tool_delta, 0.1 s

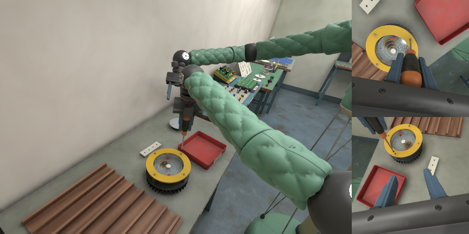R 31 392 792, -10 71 -70, -99 0 13, 50. L 77 425 602, 0 100 0, 100 0 -2, 27. Base. Camera 658, 5 53 84, 100 -9 0

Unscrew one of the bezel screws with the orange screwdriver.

R500500500 L500500502500500545473 B500500500
